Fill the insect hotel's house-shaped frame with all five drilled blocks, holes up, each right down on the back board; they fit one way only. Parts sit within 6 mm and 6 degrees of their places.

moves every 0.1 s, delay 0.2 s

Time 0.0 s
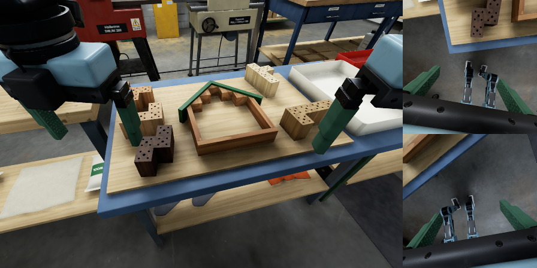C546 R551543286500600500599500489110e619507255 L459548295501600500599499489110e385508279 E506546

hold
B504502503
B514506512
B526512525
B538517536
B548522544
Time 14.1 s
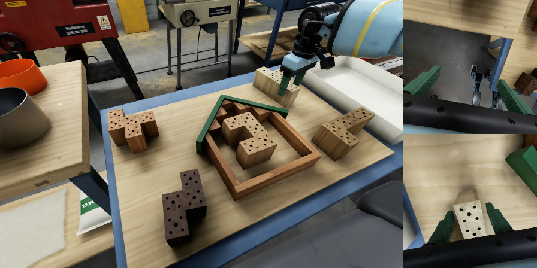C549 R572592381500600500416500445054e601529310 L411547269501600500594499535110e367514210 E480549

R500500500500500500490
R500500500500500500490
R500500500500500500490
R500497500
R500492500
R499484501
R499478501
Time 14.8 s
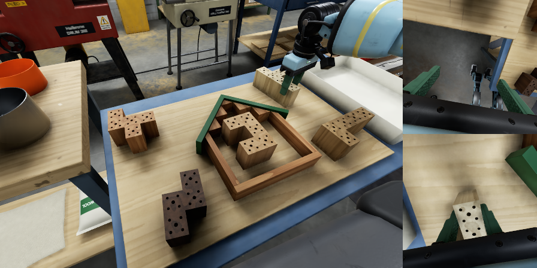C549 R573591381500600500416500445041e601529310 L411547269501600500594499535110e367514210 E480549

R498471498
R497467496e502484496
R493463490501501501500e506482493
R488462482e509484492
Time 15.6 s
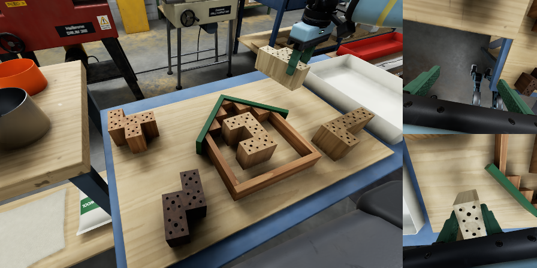C549 R567568373500600500415500447041e605519306 L411547269501600500594499535110e367514210 E480549

R471496456500502501500e510497492
R471498456500503501500e508496493
R471499456500503501500e504497496
R470500456500503501500e502504500
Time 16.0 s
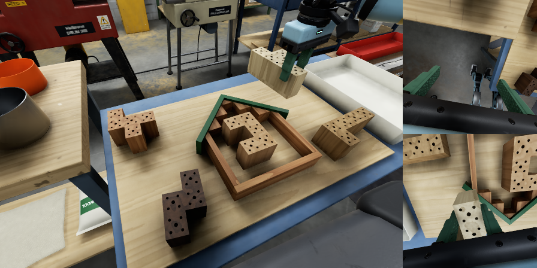C549 R555563355501600500413501450041e610516301 L411547269501600500594499535110e367514210 E480549

R470500456500503501500
R471500456500503501500
R470499456500503501500
R471499457500502500500
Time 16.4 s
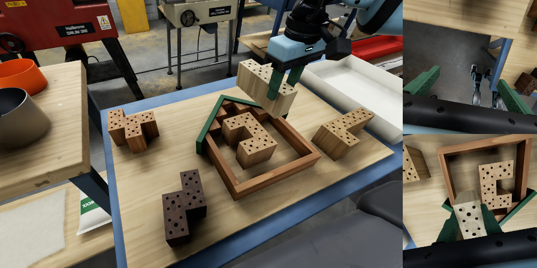C549 R542563336500600500411500454041e611516301 L411547269501600500594499535110e367514210 E480549

R473500461500502500500
R476501465500502501500e485499509
R480501470500502501500e486499508
R483502475e486495506
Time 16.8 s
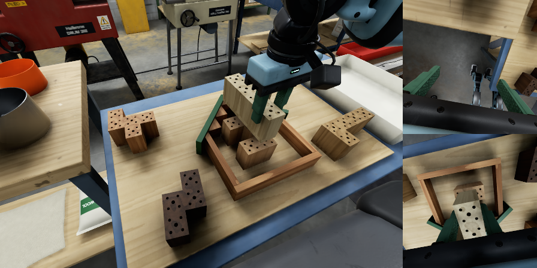C549 R530563317501600500410501457041e606513304 L411547269500600500594499535110e367514210 E480549

R486503481500501500500
R490504486500501500500
R495503492
R499500498
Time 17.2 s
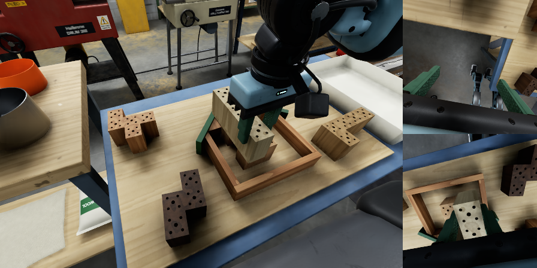C549 R523565306500600500409500459041e599511307 L411547269500600500594499535110e367514210 E480549

hold
hold
R500507500502500501500
R500515500503500501500
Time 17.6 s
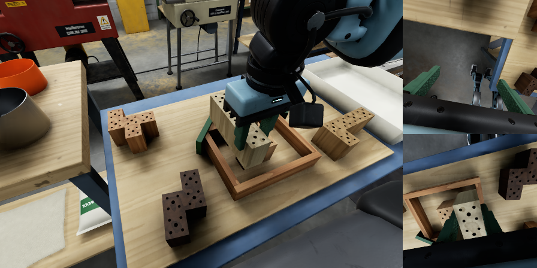C549 R522566304500600500408500460041e598511307 L411547269500600500594499535110e367514210 E480549

R500517500502500500500
R499514500
R500515500
R500519500
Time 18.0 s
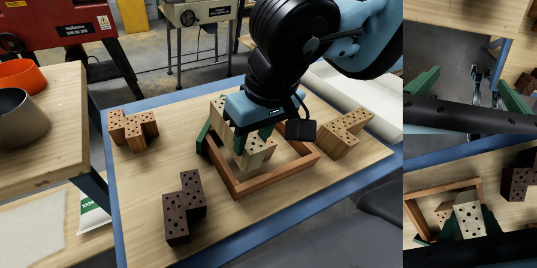C549 R521571304500600502408501460041e598514308 L411547269500600500594499535110e367514210 E480549

R500521500e499508503
R500521500e498507503
R500520500e499508503
R500518500e498509503
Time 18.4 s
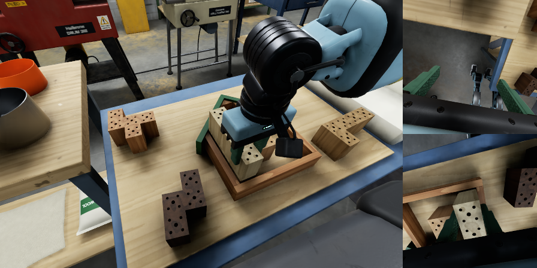C549 R521579304500600501408501460041e598517309 L411547269500600500594499535110e367514210 E480549

R500514500e499507502
R500510500e499503501
R500505500
hold
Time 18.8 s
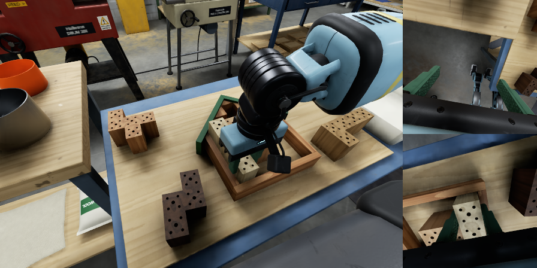C549 R521588304500600502408501460041e597521311 L411547269501600500594499535110e367515210 E480549

hold
R500500500500500500525
hold
hold
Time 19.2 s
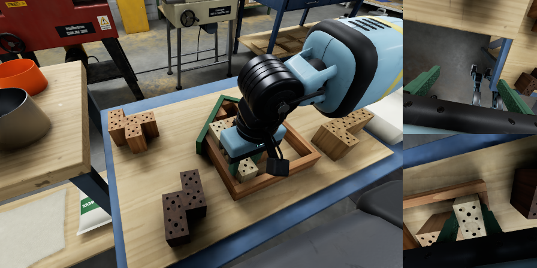C549 R521589304500600501408501460041e597522311 L411547269501600500594499535110e367514210 E480549

hold
hold
hold
R500493500
R501480501
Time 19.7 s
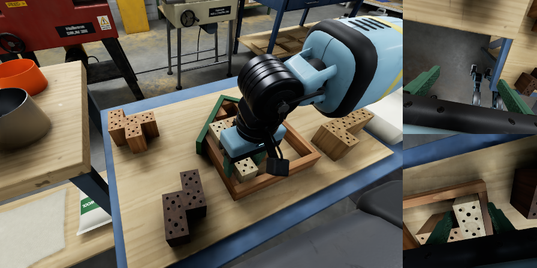C549 R521589304500600501408501460066e597522311 L411547269501600500594499535110e367514210 E480549

R510472505500506500500
R525472512500515500500
R538479517500521500500
R545487520500525500500e541505473
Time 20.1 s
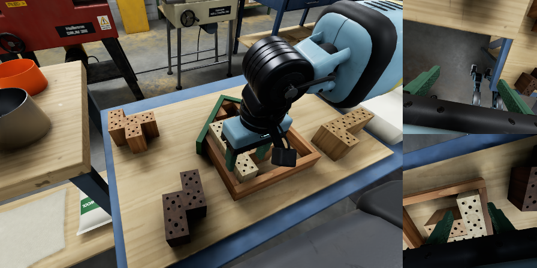C549 R523582305500600502407501463066e600519309 L411547269501600500594499535110e367514210 E480549

R547494521500527500500e539508471
R547497522500527500500
R547499522500527500500
R548500522500527500500
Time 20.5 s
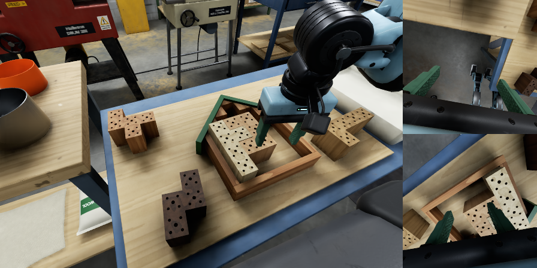C549 R541575313500600501400500498066e617521298 L411547269501600500594499535110e367514210 E480549

R548500523500527499500
R547500523500527499500
R547500522500527500500
R548501522500527500500
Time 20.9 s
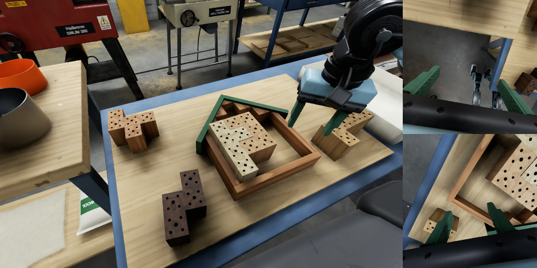C549 R562575323500600501408499539066e629529286 L411547269501600500594499535110e367514210 E480549

R547501522500527499500
R546502522500527499500
R541505519500524500500
R532507515500518500500
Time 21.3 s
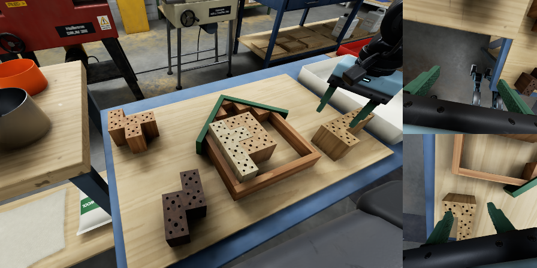C549 R583575333500600500431499573066e635534278 L411547269501600500594499535110e367514210 E480549

R520507510500511499500
R508503504
hold
R499500500500500500500
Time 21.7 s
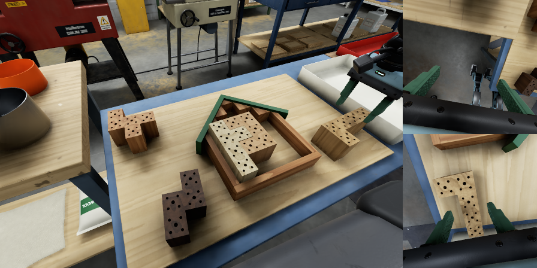C549 R597578339500600500454500589066e637536275 L411547269501600500594499535110e367514210 E480549

hold
hold
R500509499
R500518499500501500500
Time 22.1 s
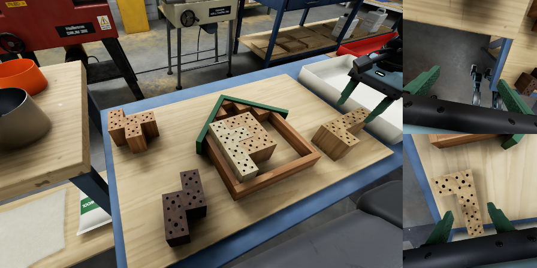C549 R598578340500600500455500589066e637536275 L411547269501600500594499535110e367514210 E480549

R500525499
R500526499
R501522499
R501515500
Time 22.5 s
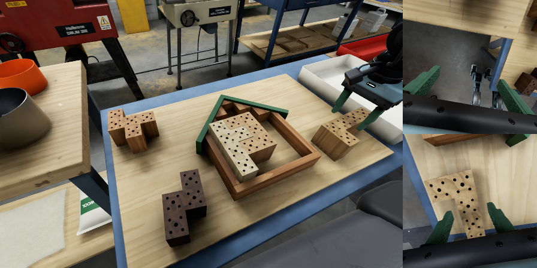C549 R598587339500600500456501590066e637537274 L411547269501600500594499535110e367514210 E480549

R500507500
R500502500
hold
hold
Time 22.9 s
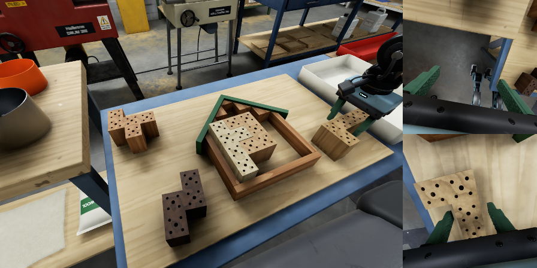C549 R598592339500600500456500590066e638538274 L411547269501600500594499535110e367514210 E480549

R500500500500500500460
R500500500500500500460
R500500500500500500460
R500500500500500500460
R500500500500500500490
R500500500500500500490
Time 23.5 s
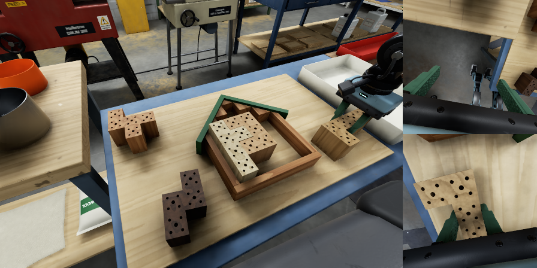C549 R598592339500600500456500590041e638538274 L411547269501600500594499535110e367514210 E480549

R499494500500500500490
R499482500
R496468499501493500500
R491457496500483500500
R484456492500472500500
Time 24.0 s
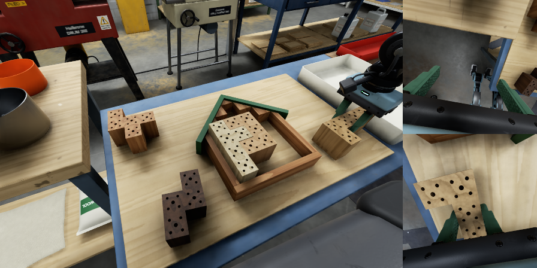C549 R598589339500600500456500590041e638538273 L411547269500600500594499535110e367514210 E480549

R479465489500463500500
R476476488500457500500
R476484488500456500500
R476489488500456500500e496492507 Le500500499
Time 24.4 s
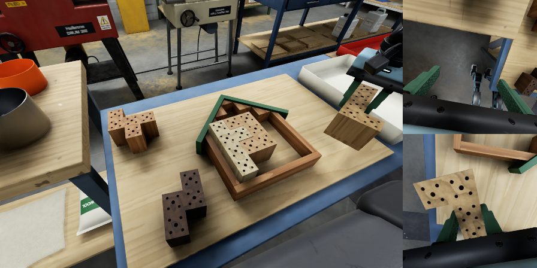C549 R592572336500600500425500566041e637535276 L411547269500600500594499535110e367514210 E480549

R475492487499456500500
R475494487500456500500
R476498487500456500500
R476498488500456500500
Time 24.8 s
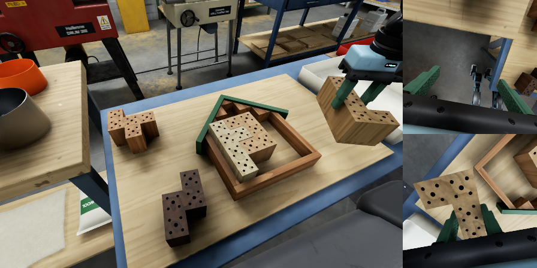C549 R581567331500600500400500504041e634532279 L411547269500600500594499535110e367514210 E480549

R476499488499455500500
R476499487499455500500e493492509
R475499487500456500500e492491510
R476499487500456500500e491493511
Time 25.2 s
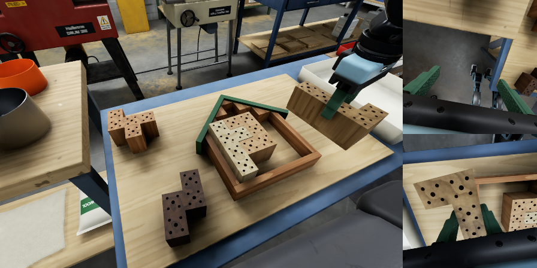C549 R570566325500600500420500440041e632530283 L411547269500600500594499535110e367514210 E480549

R476501487500456500500e491494511
R476501488500456500500e488493513
R476501488500457500500e488493513
R479502489499461500500e488493512
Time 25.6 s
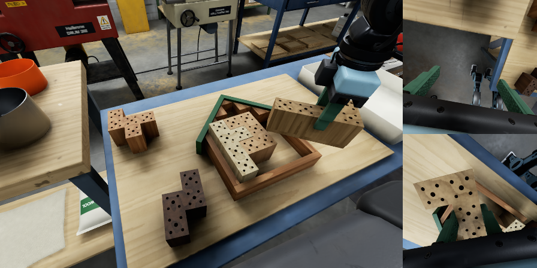C549 R560567319500600500475500403041e628527288 L411547269500600500594499535110e367514210 E480549

R483503491500469500500
R489503494500480500500
R496501497500491500500
hold
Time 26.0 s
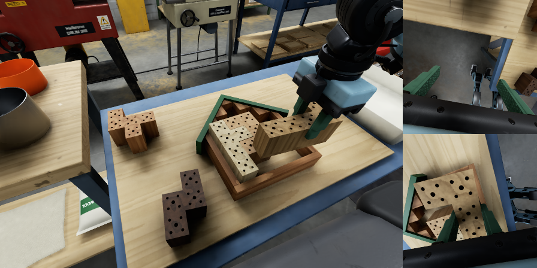C549 R550568315500600500533500405041e623524293 L411547269500600500594499535110e367514210 E480549

R500499500
hold
R500500500
R500503500
R500507500501501500500
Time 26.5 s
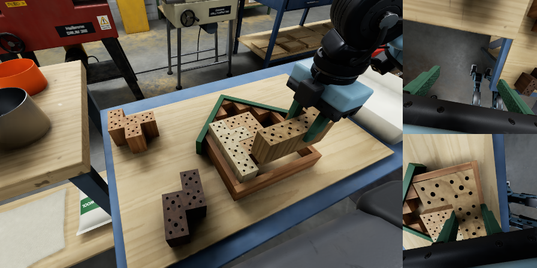C549 R549569314500600500540500408041e622524293 L411547269500600500594499535110e367514210 E480549

R500510500
R500513500
R500517500
R500519500
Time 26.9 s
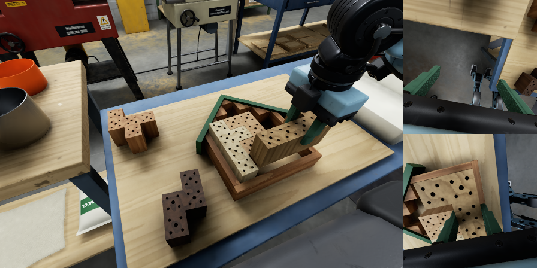C549 R549572314500600501539501408041e623526293 L411547269500600500594499535110e367514210 E480549

R500520499
R500520499
R500520500
R500517500
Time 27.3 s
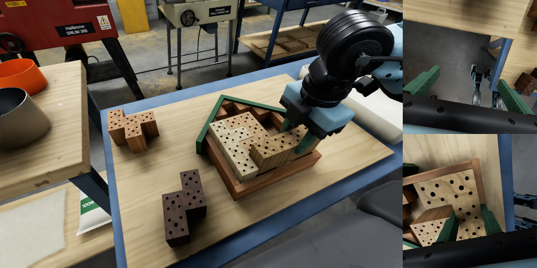C549 R549580314500600501539501408041e623529293 L411547269501600500594499535110e367514210 E480549

R500513500
R500507500e499499500
R500502500
hold
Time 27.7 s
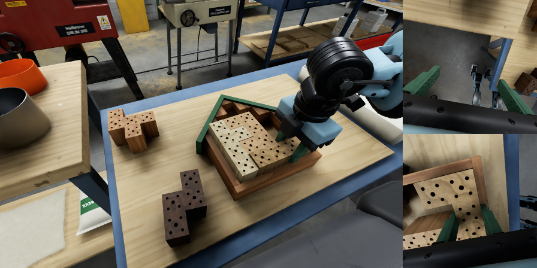C549 R549588314500600501539501408041e623531294 L411547269501600500594499535110e367514210 E480549

hold
R500500500500500500525
hold
hold
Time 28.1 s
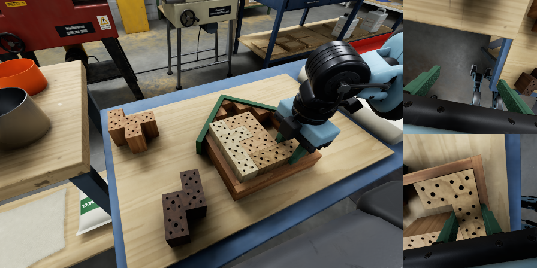C549 R549589314500600501539501408041e623531294 L411547269501600500594499535110e367514210 E480549

hold
R500493500
R499480499500499500500
R490472496500493500500
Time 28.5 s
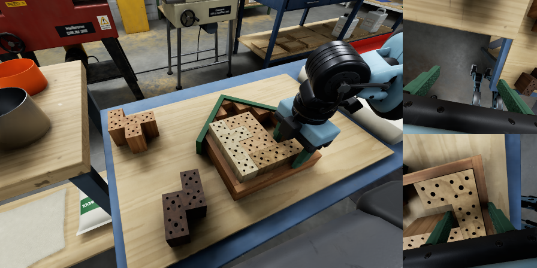C549 R549589314500600501539501408066e623531294 L411547269501600500594499535110e367514210 E480549

R475473491500482500500
R462479487500473500500e470480524
R455487484499468500500
R453493483499466500500
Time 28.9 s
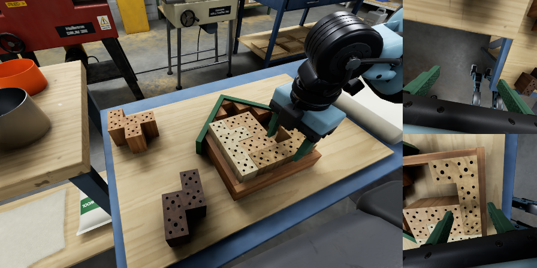C549 R542578311500600501555501417066e619527297 L411547269500600500594499535110e367514210 E480549

R452497482500466500500
R451499482500466500500e449490524
R451501483499466500500e447491520
R452502483499466500500e446494516
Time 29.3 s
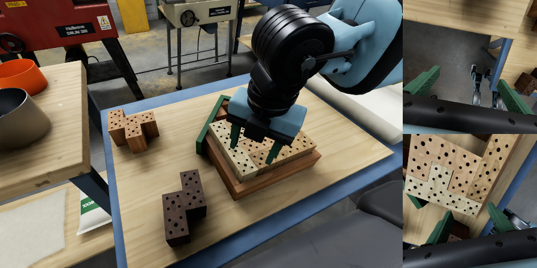C549 R521575304500600501589500455066e600521309 L411547269500600500594500535110e367514210 E480549

R453502483500466501500
R459504485500470501500
R468507488500477501500
R480507492500486500500
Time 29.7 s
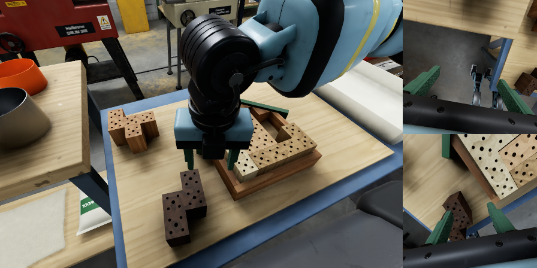C549 R500576296500600500600500505066e577518316 L411547269500600500594499535110e367514210 E480549

R491504497500494500500
hold
hold
hold
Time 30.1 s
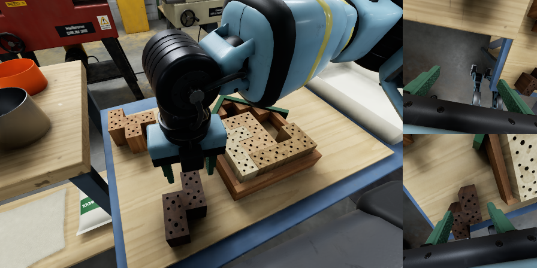C549 R493578293501600500597499523066e565519318 L411547269500600500594499535110e367514210 E480549

hold
R501509500
R501518500
R500524501500500501500e500510502
R500525500
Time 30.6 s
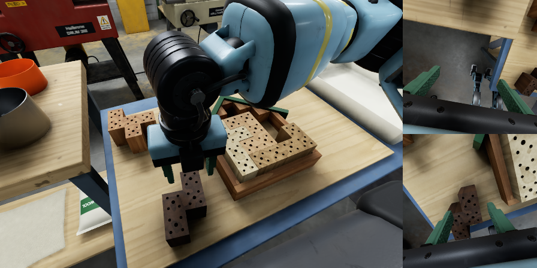C549 R493580294500600500597500522066e566520318 L411547269501600500594499535110e367514210 E480549

R500521500
R500515500
R500508500
hold
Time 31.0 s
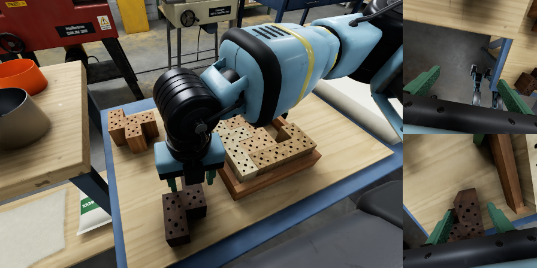C549 R493590294500600500597500522066e565526319 L411547269501600500594499535110e367514210 E480549

hold
R500500500500501500460
R500500500500500500460
R500500500500500500460
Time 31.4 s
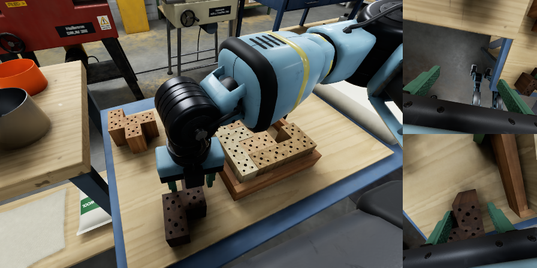C549 R493592294500600500597500522066e565527319 L411547269501600500594499535110e367514210 E480549

R500500500500500500460
R500498500500500500490
R500488500500500500490
R501476501500500500490
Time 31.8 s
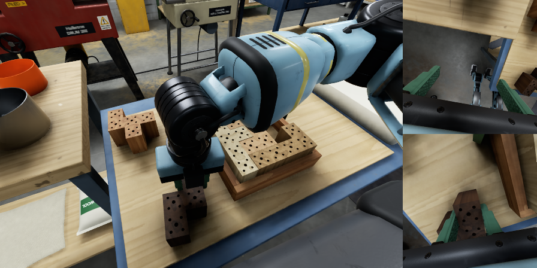C549 R493592294500600500598500522041e565527319 L411547269501600500594499535110e367514210 E480549

R505464505
R511456510500499500500e517477494
R520459519500498500500e529481493
R528467526500497500500e536489492
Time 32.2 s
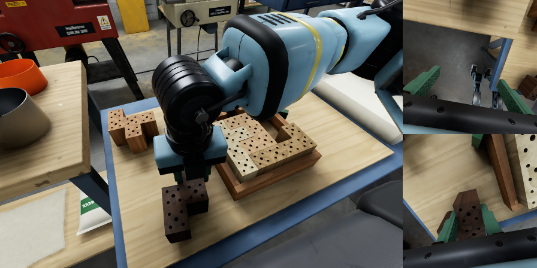C549 R494583295500600500598500522041e567522318 L411547269501600500594499535110e367514210 E480549

R534477532499497500500e540497491
R536486535500497500500
R538493536500497500500
R539497536500496500500
